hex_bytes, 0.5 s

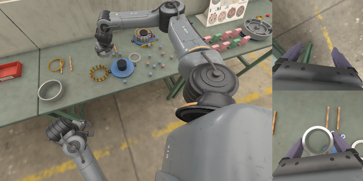R -219 593 597, -28 87 42, 83 0 56, 89. L -279 654 58, 0 100 0, -29 0 -96, 94. Base. Head -73 64. Camera 714, 0 90 44, 100 0 0

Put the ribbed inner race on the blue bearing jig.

3A0A805AA800800800262800800800800800800000800800800800800
